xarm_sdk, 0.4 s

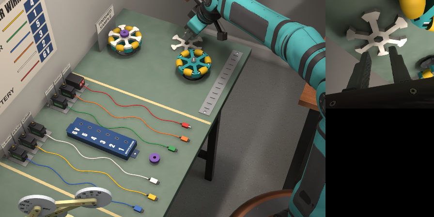R 664 -236 54, 47 1 -88, -2 100 0, 29. Camera -41 738 1164, 41 -47 -78, -78 -63 -2
arm.set_servo_cartesian([664.4, -235.9, 54.3, 179.9, 28.0, -179.0])
arm.set_gripper_position(227)

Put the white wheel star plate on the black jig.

arm.set_servo_cartesian([681.9, -236.1, 37.9, 180.2, 28.2, -178.9])
arm.set_gripper_position(848)
